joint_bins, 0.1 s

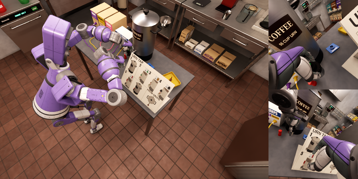R joints 144 58 -81 133 81 -101 84, 436 -181 1076, 0 0 -100, 97 -22 0, 20, tips 15 22 124, 15 71 125, 7 44 74, -10 40 66. L joints 127 14 -86 81 62 -79 63, 625 -37 995, 0 0 -100, -99 10 0, 34, tips 22 -21 124, 22 -72 126, 4 -68 124, -10 -43 56. Torso joints 359. Base. Camera 123 -765 1872, 31 39 -87, 79 -61 0

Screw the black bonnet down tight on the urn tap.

128 128 128 128 128 128 128 55 128 128 128 128 128 128 128 128 128 128 128 128 128 128 128 128 128 128 128 53 131 141 132 129 120 130 128 123 130 128 128 128 128 128 128 128
